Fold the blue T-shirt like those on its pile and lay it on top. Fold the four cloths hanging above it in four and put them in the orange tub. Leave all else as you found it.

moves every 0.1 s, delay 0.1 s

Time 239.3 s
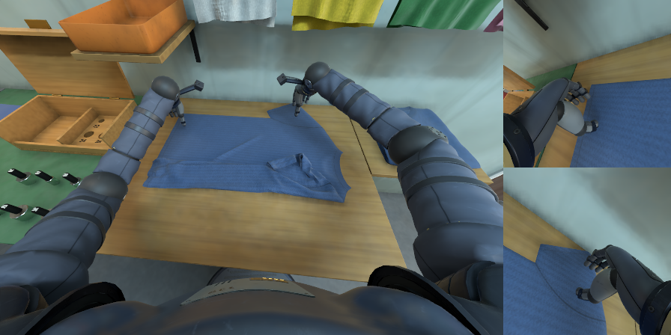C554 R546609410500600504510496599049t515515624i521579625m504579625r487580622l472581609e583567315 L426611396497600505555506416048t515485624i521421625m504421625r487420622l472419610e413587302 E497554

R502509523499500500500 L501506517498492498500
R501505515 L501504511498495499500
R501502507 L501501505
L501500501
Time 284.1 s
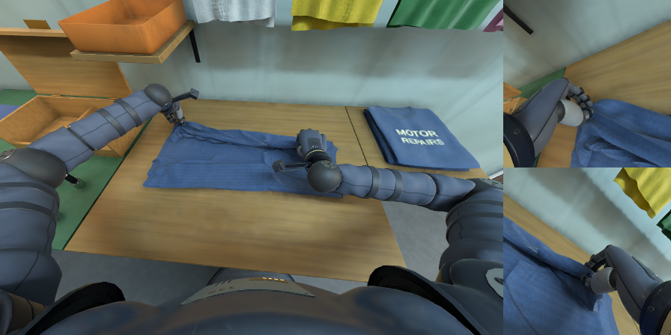C554 R540605351505584553508446584000t516542622i521558625m504557624r487553622l472555609e615578286 L425614392501600509534508406000t516458622i521443625m504443624r488447622l473446610e389566296 E497554

R502481522498500500500 L495489506509500499500
R502483524 L496490507509500499500
R503485526499500500500 L496491507509500499500
R503487527499500500500 L496492507509500500500
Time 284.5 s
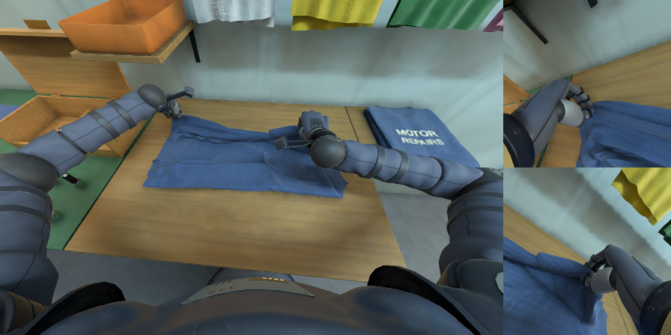C554 R541596361505586551508449585000t516542622i521558625m504557624r487553622l472555609e614573291 L423608395503597523534521408000t516458622i521443625m504444624r488448622l473446610e386567293 E497554

R503488527499500500500e495491510 L497492508508500500500e498499497
R502490528499500501500e494491510 L497493508508500499500e498499499
R503492529499500501500 L497494509507500499500
R503494527499500500500 L498497508506500499500
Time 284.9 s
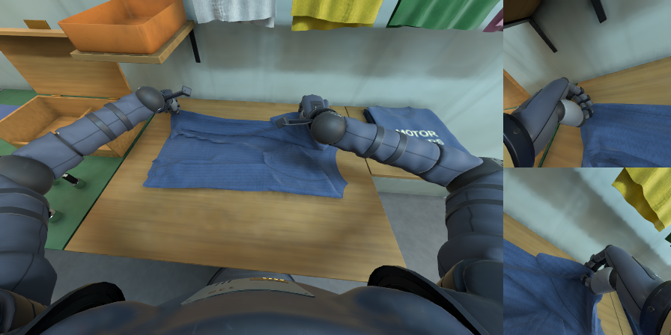C554 R542591372505587550508450586000t516542622i521558625m504557624r487553622l472555609e612570294 L422605399503594533534530411000t516458622i521443625m504443625r488448622l473446610e385567292 E497554

R502495524499500500500 L498497508506500499500
R502498520499500500500 L498498507505500500500
R501499515 L498498505504500500500
R501499509 L499499503
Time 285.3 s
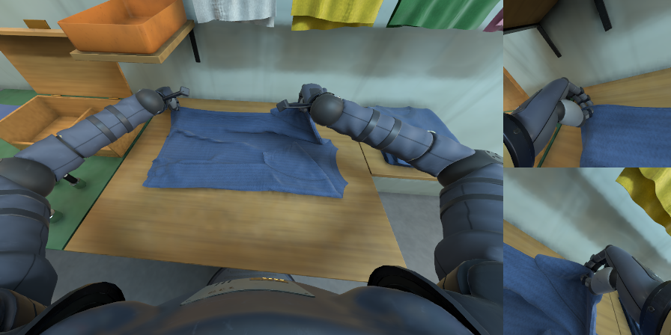C554 R543590382505588548508452587000t516542622i521558625m504557624r487553622l472555609e609569297 L421604403504591541535537414000t516458622i521443625m504443625r488448622l473446610e385568292 E497554

R501499504 L499499501501499500500
hold
hold
hold
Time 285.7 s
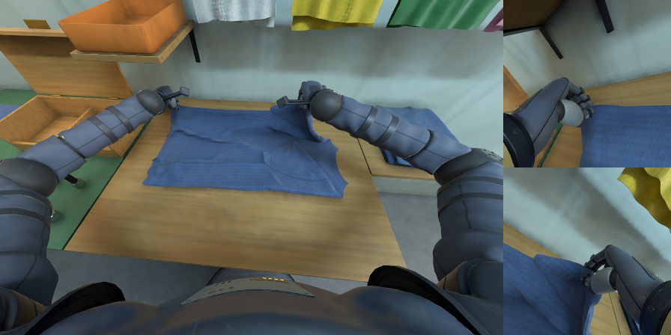C554 R543589385505588548508452587000t516542622i521558625m504557624r487553622l472555609e608569298 L421603403504590543535539415000t516458622i521443625m504443625r488448622l473446610e386569292 E497554

hold
hold
hold
hold
hold
L500500500
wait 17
R501503504498500500500 L500501501
R501507510497500500500 L500502501
R502511516496500501500 L500503502499500500500
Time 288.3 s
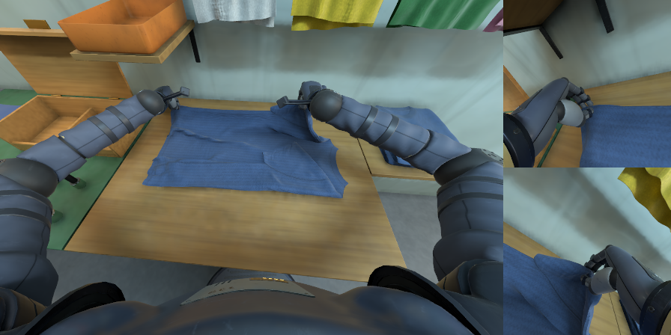C554 R544590386505589546508454588000t516542622i521558625m504557624r487553622l472555609e607569299 L421604404504590543535539415000t516458622i521443625m504443625r488448622l473446610e386569292 E497554

R502514520495500501500 L500504503498500500500
R503515521495500500500e491498508 L500504504498500500500
R502514521495500500500 L500504504498500500500
R503513519495500501500 L500503503
